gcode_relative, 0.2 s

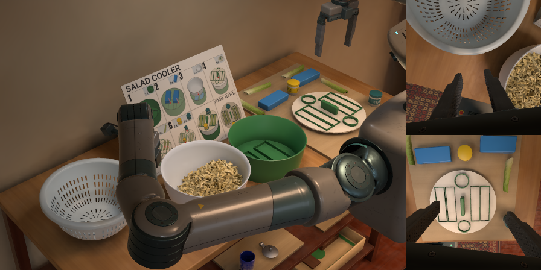R 618 -459 250, 0 0 -100, -17 -99 0, 128. L 510 443 187, 9 -15 -98, 50 -85 17, 42. Base. Camera -384 1096 1172, 59 -55 -59, -68 -74 2

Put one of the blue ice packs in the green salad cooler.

T1 G91 G1 X0.0 Y1.9 Z0.8
T2 G91 G1 X0.0 Y1.8 Z-0.8 A-0.1 B0.0 C0.0 S42.1
M100 (base) 0.1 -20.1 1.0
